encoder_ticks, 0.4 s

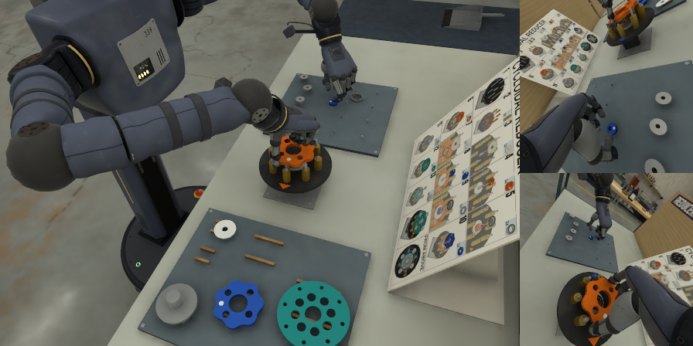R joints 105 35 -104 99 112 -47 -18, 523 -34 111, 0 1 -100, 27 96 1, 57, tips 15 -1 125, 16 97 126, 6 45 62, -10 43 56, -22 41 51. L joints 73 76 -81 117 83 -48 0, 480 271 25, 0 0 -100, -75 66 0, 20, tips 16 -22 106, 17 -71 108, 6 -43 75, -10 -40 66, -21 -39 59. Torso joints 642. Base. Camera 830 -571 707, -41 55 -73, 85 51 -9
3242,2451,860,3170,3326,1517,1842,57,15,-1,125,16,97,126,6,45,62,-10,43,56,-22,41,51,2883,2911,1124,3382,2993,1499,2048,20,16,-22,106,17,-71,108,6,-43,75,-10,-40,66,-21,-39,59,642,0,0,2048

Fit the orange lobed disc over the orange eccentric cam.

3249,2448,851,3174,3311,1523,1866,42,15,9,126,15,89,128,6,45,62,-10,43,56,-21,41,51,2883,2912,1124,3382,2993,1499,2047,20,16,-23,107,17,-71,108,6,-43,75,-10,-40,67,-21,-39,59,642,0,0,2048
